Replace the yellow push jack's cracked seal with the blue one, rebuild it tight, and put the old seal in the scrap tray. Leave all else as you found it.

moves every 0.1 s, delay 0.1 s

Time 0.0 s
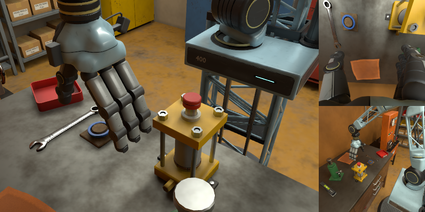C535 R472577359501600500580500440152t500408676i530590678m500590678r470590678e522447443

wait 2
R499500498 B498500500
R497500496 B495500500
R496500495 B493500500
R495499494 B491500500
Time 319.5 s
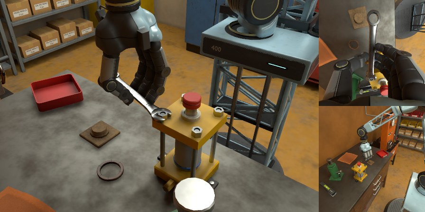C535 R489579380507600504583492556012t500481675i530516677m500516678r470516678e521453471

R514499505500516499500
R514500504500515499500
R514500504500514499500
R514499503501513500500
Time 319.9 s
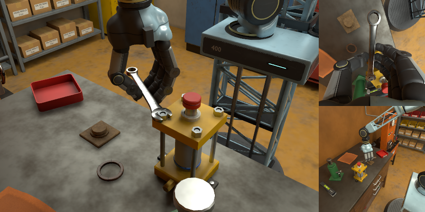C535 R494579382508600502593492535012t500481676i530516677m500516678r470516678e527450472

R510499501501508500500
hold
hold
R509499500500507499500
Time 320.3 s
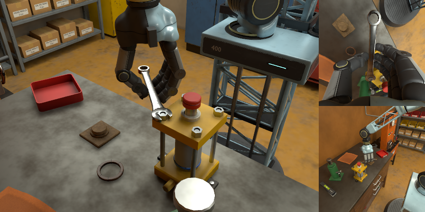C535 R497579383507600502597492524012t500480676i530516677m500515678r470515678e530448472

R515499501500514499500
R518499501500516500500
R516500500500515500500
R515500499500514499500
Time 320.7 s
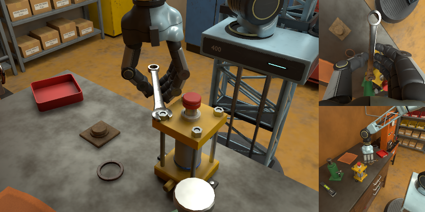C535 R500579384508600501599492509012t500480676i530515677m500515678r470515678e534447472

R513499499500512499500
R509500498500507500500
hold
Rt500523490i500491497m500488495r500491496
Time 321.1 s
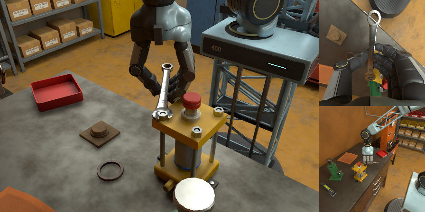C535 R504579384508600500599492493012t500480676i530515677m500515678r470514678e538445472

R504501498
hold
R499501498500497500500
R495501499500494500500
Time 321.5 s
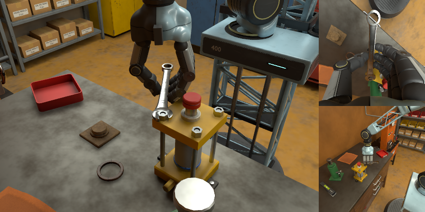C535 R504579384508600500599492493012t500480676i530515677m500515678r470514678e538445472

R494501499500493500500
R495500499500495500500
R497500500
R498500502
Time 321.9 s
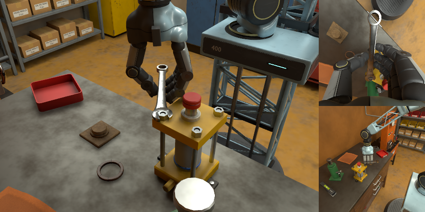C535 R502579384509600500600491501012t500480676i530516678m500515678r470515678e536446472

R497500506
R496499512i500489496r500489496
R495499518
R495497522
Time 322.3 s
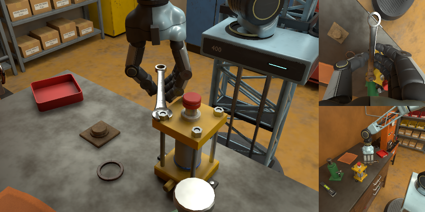C535 R502579386508600500600492502012t500481675i530516678m500516678r470516678e536446473

R498494519501503500500i500488495m500486494r500487494
R504491515501507500500
R516489517501512500500
R528490520500515500500
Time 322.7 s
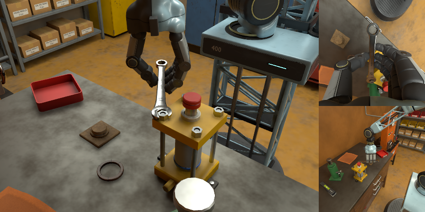C535 R502577392508600500600492495011t500482675i530516678m500516678r470517678e541444476

R540494521500518500500
R544499522500519500500
R540503523501519500500
R534507519500517500500
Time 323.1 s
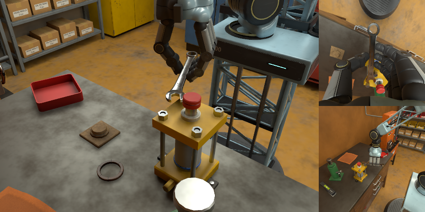C535 R518575401507600498595492470011t500482675i530516678m500516678r470516678e561439481

R523510513500513499500
R514510508500509499500
R505507501501505499500
R500504496
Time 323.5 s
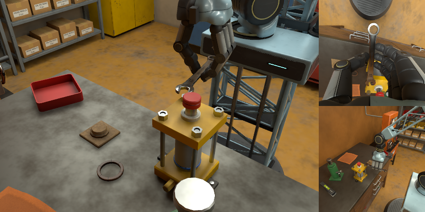C535 R527579406507600496588492454011t500482675i530516678m500516678r470516677e573438484

R497501494r500488496
R498500496
R499500498
hold
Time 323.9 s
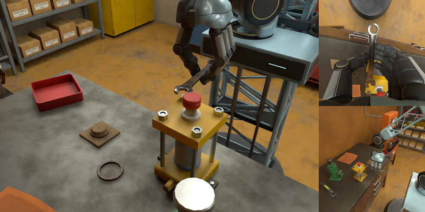C535 R526579404507600497588492453011t500482675i530516678m500516678r470516677e570438483

R499500499
hold
hold
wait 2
R500492500
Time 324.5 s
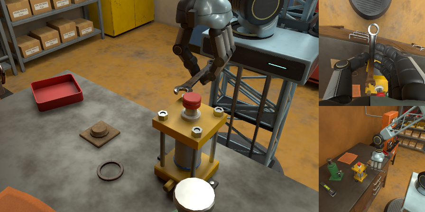C535 R526579404507600497588492453011t500482675i530516678m500516678r470516677e570438483

R498484501i500487495r500489497
R489486504500502500500
R478494507500505500500
R464504511500506499500
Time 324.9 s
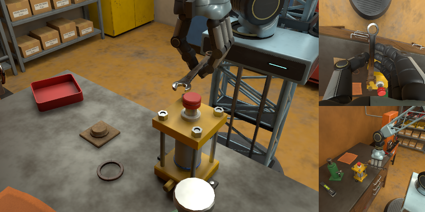C535 R523575405507600497587492452011t500482675i530516677m500516678r470517678e573438484

R456509515500506500500
R449513517500506500500
R447514517500506501500
R447515518501506501500e457506501
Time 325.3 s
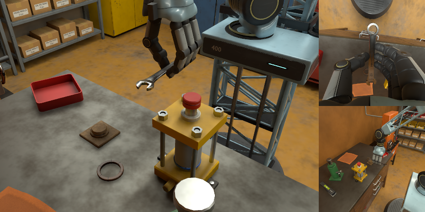C535 R505579410508600496583491444011t500482675i530516677m500516678r470517678e562439483

R447514518501506501500e457507502
R447514518500506501500
R447514517500505501500
R447514517500505501500r500487495
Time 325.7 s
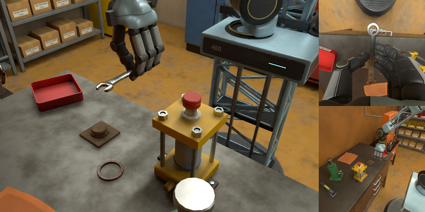C535 R483585417507600496578492438011t500482675i530516677m500516678r470517678e544442483

R447514517500506501500
R447514518500506501500
R448514518500505501500
R448514517500505501500
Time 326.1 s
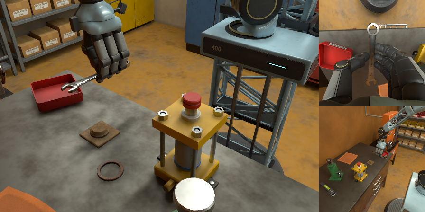C535 R462591424507600496573492432011t500482675i530516677m500516678r470517678e528448484

R447514517500506501500
R447514517500506501500
R448513517500506501500
R452512516500506502500
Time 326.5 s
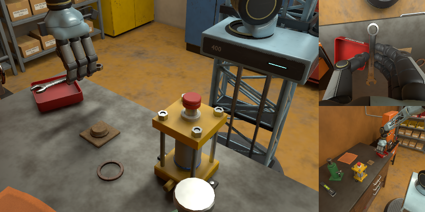C535 R440597431507600495567492426011t500482675i530516677m500516678r470517678e512455485

R458511514500506502500
R469510510500505501500
R480509506500504501500
R490508503
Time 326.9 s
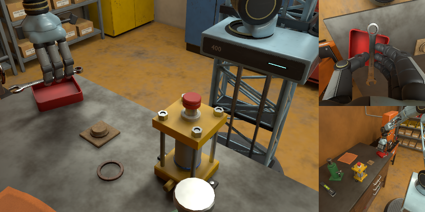C535 R424602436507600495561492421011t500482675i530516677m500516678r470517678e501463487

R496507501500501501500
R498508500
R499509500
R500508500
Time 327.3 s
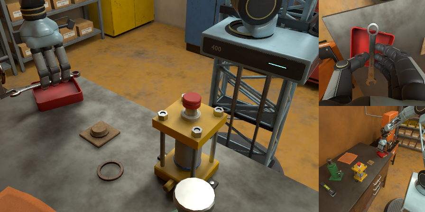C535 R422605437506600495560492420011t500482675i530516677m500516678r470517678e498465486

R501508500
R500508500
R500508500
R500506500
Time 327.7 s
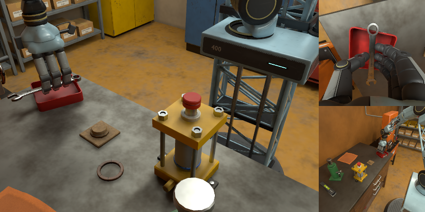C535 R422609437506600495560493420011t500482675i530516677m500516678r470517678e496466486

R501504500
R500502500
hold
hold
R500501500t500516493i500492497m500489496r500490496
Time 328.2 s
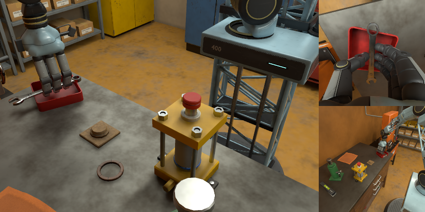C535 R422610437506600495560493420013t500481675i530516677m500516678r470517678e495467485

Rt500505498i500497499m500496499r500496499
Rt500499500i500501500m500501500r500501500
hold
Ri500501500m500501500r500501500
Rt500499500m500501500r500501500
Rt500497500i500503500m500503500r500503500
Rt500493500i500508500m500508500r500508500
Rt500492500r500506499
Rt500495500
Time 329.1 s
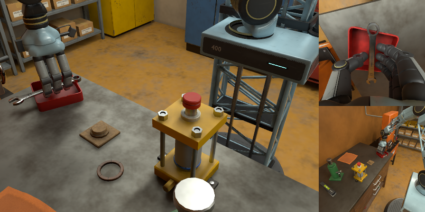C535 R422611437506600495560493420024t500476676i530522678m500523678r470523679e495467486

Rm500501500r500501500
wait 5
R501499500
R501496500
R500492500
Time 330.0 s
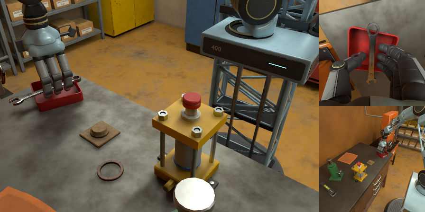C535 R422611437505600495560493420030t500472676i530525678m500525678r470526678e495467486

R500491500
R500493500
R500495500
hold
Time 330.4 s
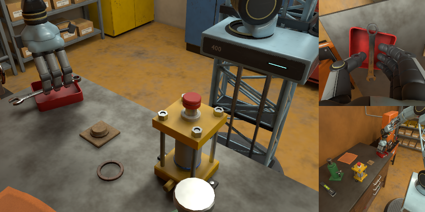C535 R422608437505600495560493420030t500472676i530525678m500525678r470526678e497466486

R500498500
hold
hold
hold
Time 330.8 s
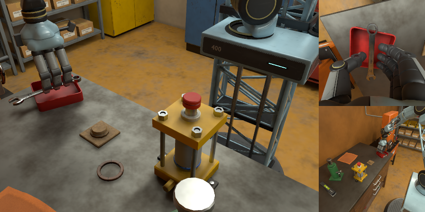C535 R422607437505600495560493420030t500472676i530525678m500525678r470526678e497466486

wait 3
R496502497502499500500
R493505493503498501500
R493508492503498501500
R496509495503499501500
R497506499
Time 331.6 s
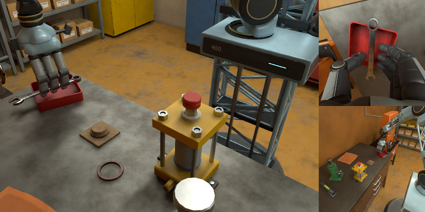C535 R420609435505600498562495422030t500472676i530525678m500525678r470526678e495468483

R499504498
hold
hold
Rt500501500i500499500m500498500r500498500
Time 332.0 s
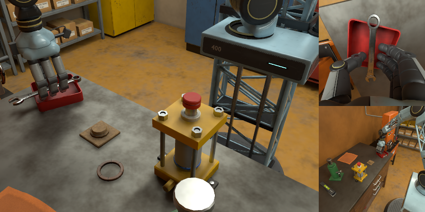C535 R419610434504600500562497422030t500472676i530525678m500525678r470526678e494469481

Rt500504501i500496501m500494500r500494500
Rt500504500i500496500
Rt500505500i500495500m500494500r500494500
Rt500505500i500495500m500494500r500494500
Rt500505500i500495500m500494500r500494500
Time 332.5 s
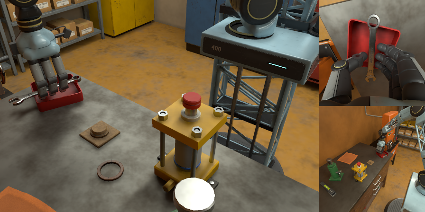C535 R419610434504600500562497422021t500476676i530522678m500520678r470520678e494469481

Rt500505500i500495500m500494500r500494500
Rt500500499i500495500m500499500r500499500
Rt500500499i500495500m500500499r500500499
Rt500506498i500498499m500495498r500496498
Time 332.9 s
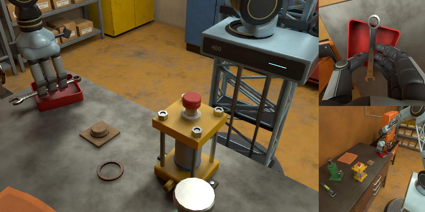C535 R419610434504600500562497422015t500478677i530516678m500516679r470516679e494469481

Rt500516495i500495498m500491497r500491497
R500500500t500524490i500491496m500487495r500487495
Rt500525489i500489495m500486495r500486495
hold
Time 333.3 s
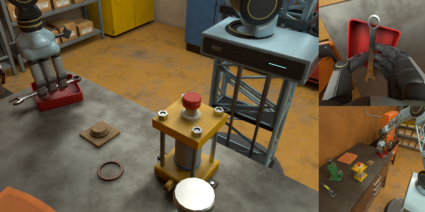C535 R419610434504600500562497422012t500479676i530515678m500515678r470515678e494469481

hold
hold
Rm500486494
hold
R500500500
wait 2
R500499500
R500497500
R500494500
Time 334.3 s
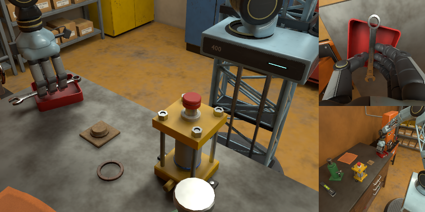C535 R419610434504600500562497422012t500480676i530515678m500515678r470514678e494469481

R500491500
R500490500
R500490500
R500493500
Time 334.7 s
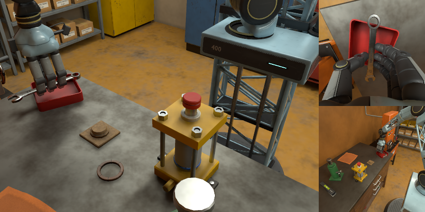C535 R419608434504600500562497422012t500480676i530515678m500515678r470514678e495468482

hold
hold
hold
hold
R504492499500499500500
